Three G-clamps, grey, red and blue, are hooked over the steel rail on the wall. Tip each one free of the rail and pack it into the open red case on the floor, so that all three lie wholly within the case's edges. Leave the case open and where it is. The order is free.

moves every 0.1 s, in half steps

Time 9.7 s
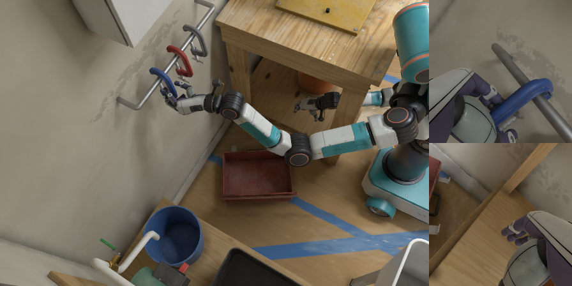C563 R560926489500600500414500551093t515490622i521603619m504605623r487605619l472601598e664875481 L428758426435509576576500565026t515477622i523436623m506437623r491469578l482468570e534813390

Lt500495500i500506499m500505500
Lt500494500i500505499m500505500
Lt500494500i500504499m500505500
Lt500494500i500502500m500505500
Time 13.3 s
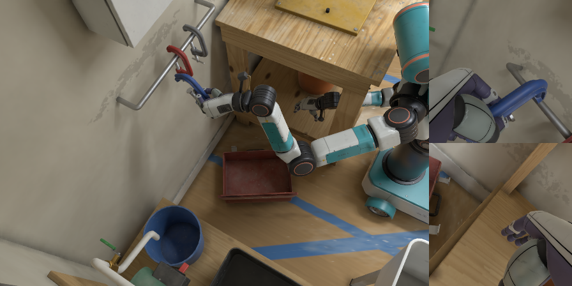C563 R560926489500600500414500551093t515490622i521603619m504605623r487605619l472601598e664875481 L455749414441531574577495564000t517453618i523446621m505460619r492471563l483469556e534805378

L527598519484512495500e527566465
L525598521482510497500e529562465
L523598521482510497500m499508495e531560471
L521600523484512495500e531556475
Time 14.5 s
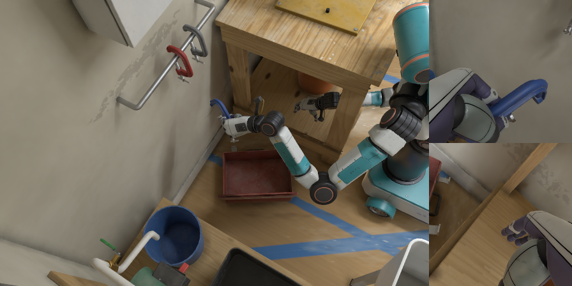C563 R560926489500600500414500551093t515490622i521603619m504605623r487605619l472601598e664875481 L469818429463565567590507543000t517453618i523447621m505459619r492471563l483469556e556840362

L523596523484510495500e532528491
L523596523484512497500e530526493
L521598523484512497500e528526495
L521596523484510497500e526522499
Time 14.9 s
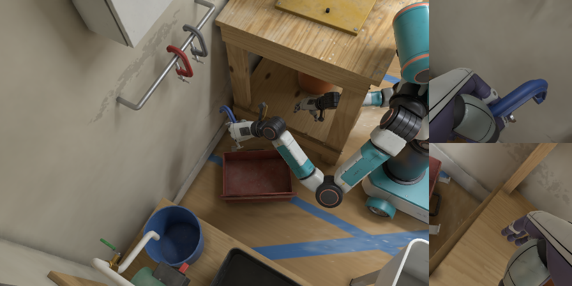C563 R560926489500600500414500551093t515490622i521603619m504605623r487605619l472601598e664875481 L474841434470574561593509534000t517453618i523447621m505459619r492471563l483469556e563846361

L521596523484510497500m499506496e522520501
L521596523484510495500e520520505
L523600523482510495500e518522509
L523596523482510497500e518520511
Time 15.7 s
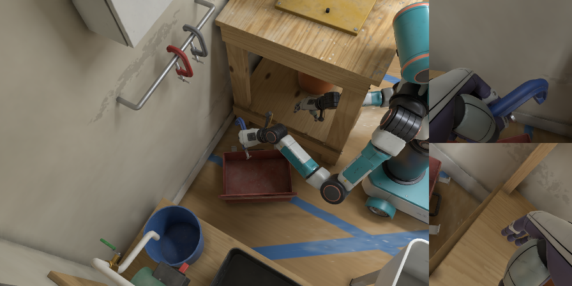C563 R560926489500600500414500551093t515490622i521603619m504605623r487605619l472601598e664875481 L484888445484589543598509517000t517453618i523447621m505459619r492471563l483469556e572855366

L521596523484510497500e509518528
L521594523484510497500i494527485e507518532
L519580521486508497500e507516530
L515564517488506498500m499505497e505512526
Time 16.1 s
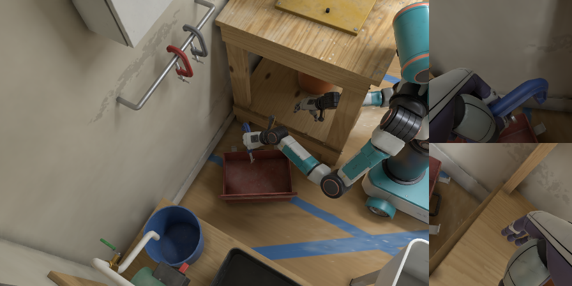C563 R560926489500600500414500551093t515490622i521603619m504605623r487605619l472601598e664875481 L489908449490594533599508509000t517453618i523447621m505459619r492471563l483469556e574859373

L510544512492504498500
L508526506496504498500
L504508504498502500500
hold
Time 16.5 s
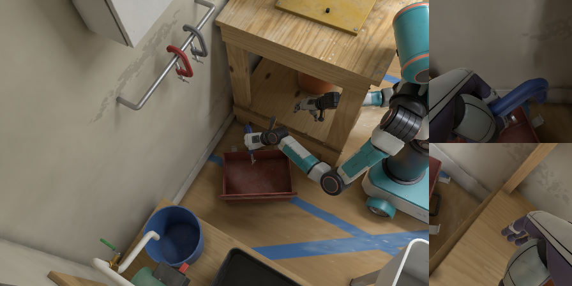C563 R560926489500600500414500551093t515490622i521603619m504605623r487605619l472601598e664875481 L490914451491595530600507507000t517452618i523447621m505459619r492471563l483469556e574861376

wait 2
L500496498
Lm499504497
R500496500e500506500 L502504500e516520511
Re500516500 L502514500e531542527
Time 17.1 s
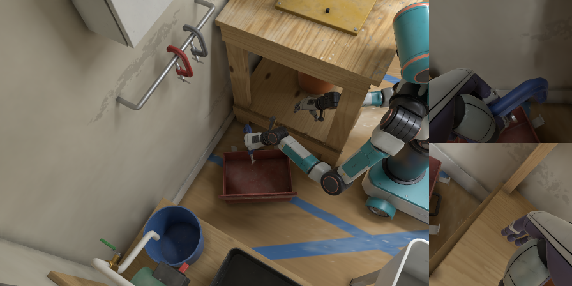C563 R560926489500600500414500551093t515490622i521603619m504605623r487605619l472601598e664875481 L490915451491595530599507507000t517452618i523446621m505459619r492471563l483469556e575862378

Re500526500 L502524500t504466475i494528485e535554533
Re500530500 L500524498500500500500m499504498e531556533
Re498532500 L502526500e529554531
R500498500e498530500 L500520500e525548531
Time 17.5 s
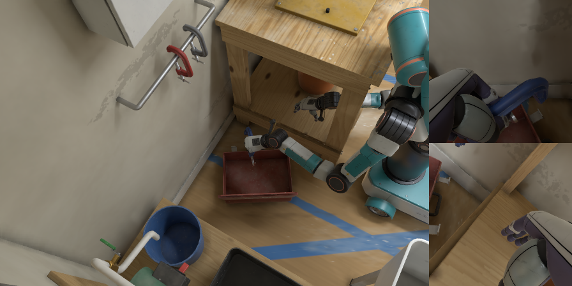C563 R560926489500600500414500551093t515490622i521603619m504605623r487605619l472601598e664882481 L490922451492595530600506507000t517452618i523446621m506458619r492471563l483469556e583874385

Re498524500 L498514500e523540531
R500500500 Le521528533
L500494502500500502500
Li493529484
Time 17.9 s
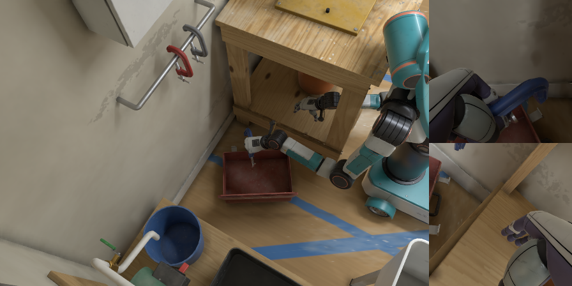C563 R560926489500600500414500551093t515490622i521603619m504605623r487605619l472601598e663885481 L490924451491595531600507506000t517452618i523446621m506458619r492471563l483469556e587881390

Lt503466475
R502500500
Lm499504498
L500496494
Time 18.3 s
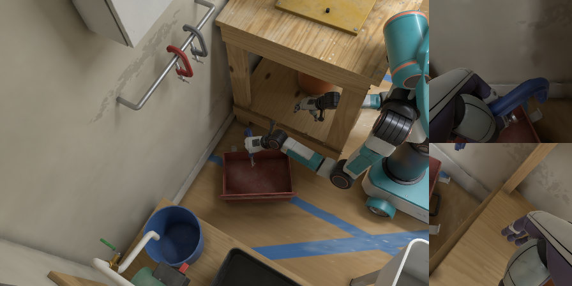C563 R560926489500600500414500551093t515490622i521603619m504605623r487605619l472601598e664885481 L490924451491595530600507507000t517452618i524446621m506458619r492471563l483469556e587881390

L497496482496502500500
L495498466492504498500
L492504448490504496500
L498526446492504498500
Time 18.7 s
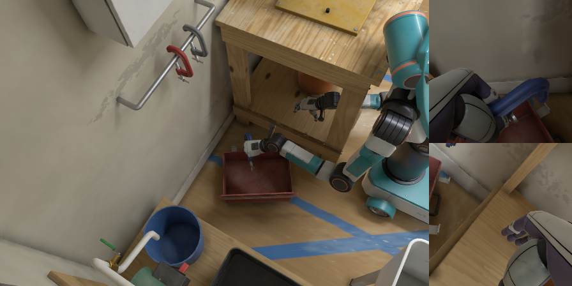C563 R560926489500600500414500551093t515490622i521603619m504605623r487605619l472601598e664885481 L489925443493596526600506504000t517452618i524446621m506459619r492471563l483469556e586879386

L511562464494504498500
L523590479
L526598489i493529483
L526598491m499503499
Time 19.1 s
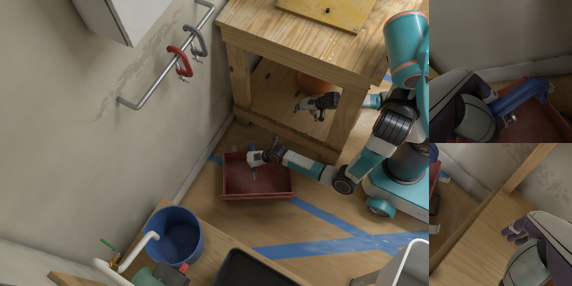C563 R560926489500600500414500551093t515490622i521603619m504605623r487605619l472601598e664885481 L493943437495597523600505502000t517452618i524446621m506459619r492471563l483469556e589880385

L526598493
L524594491498500500500m499502499
L520588493
L516580495m499504498
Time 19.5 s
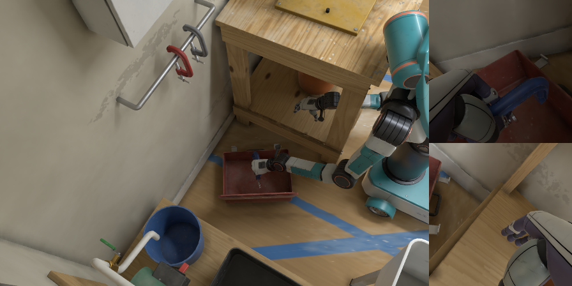C563 R560926489500600500414500551093t515490622i521603619m504605623r487605619l472601598e664885481 L498966436495597523600505502000t516451618i523447621m505459619r492471563l483469556e589881392

L512570496m499509494
L510556498t504467476
L512544498m499505497
L516534499i493529483m500503498
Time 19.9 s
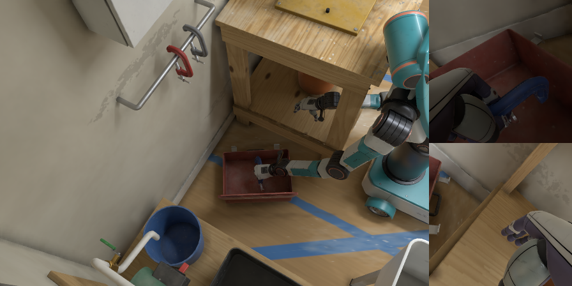C563 R560926489500600500414500551093t515490622i521603619m504605623r487605619l472601598e664885481 L501980435495597523600505502000t517452618i523446621m505459619r492471563l483469556e583880402

L514524499m500503499
L512514502m499505498
L508508500i493529483m499508495
Lm499507495
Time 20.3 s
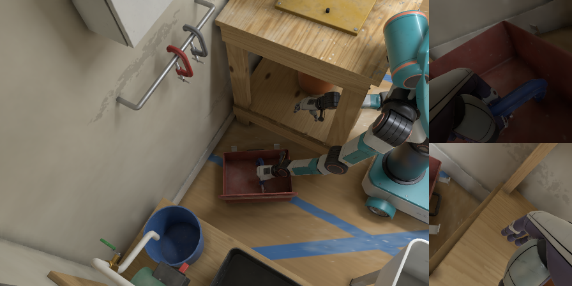C563 R560926489500600500414500551093t515490622i521603619m504605623r487605619l472601598e664885481 L503984435495597522600505502000t516452618i524447621m505460619r493472561l483469556e582879406

Lm500502499
hold
L500502500t501480488i496517492m500501500r499500501
L502506500t500498499i500502499m501500500r500500501l501500500
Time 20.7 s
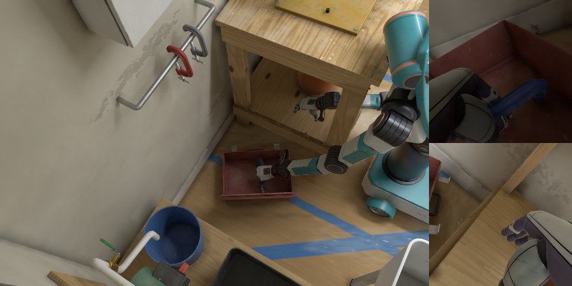C563 R560926489500600500414500551093t515490622i521603619m504605623r487605619l472601598e664885481 L503984435495597522600505502000t516452618i523446621m505460619r493472561l483469556e582879407

L504508500504500502500t500501500i501500500m500499500r500500501l501500500
L506508500i500501500m500499500r500500501l500500501
L504504502t499501500i499501500m500499500r499500500l500500501
L502502502i499500500m500498500
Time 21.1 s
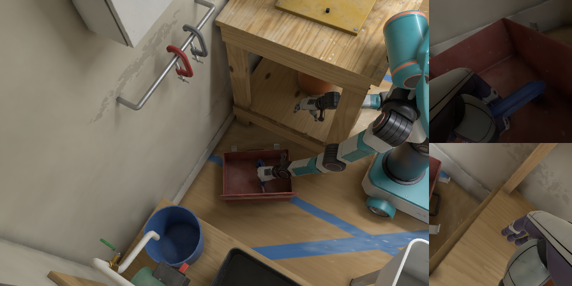C563 R560926489500600500414500551093t515490622i521603619m504605623r487605619l472601598e664885481 L504986435494597523600506502000t517454619i524444622m505460619r493472561l482470556e579878409

L502502502t499504500i499497501m500494501
L502502500t498512502i500492501m501482503r500500504l501500506
L502502500t497521503i500488501m501481503r499499512l501500505
Lt496526503i500489501m501483503r499499509l500499509
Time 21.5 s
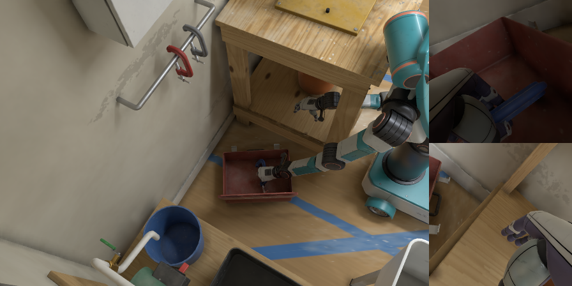C563 R560926489500600500414500551093t515490622i521603619m504605623r487605619l472601598e664885481 L505987435494597523600506502011t516466620i524436623m506445621r493472567l482470560e578877410

L496492496t498525501i500489500m500483502r499497507l500499505
L494480496t499522499i500490500m500484502r499498505
L494464498t500518497i500489499m500485500r500499503l500499502
L494446504t500514497i500489499m500487500r500499503l500499502
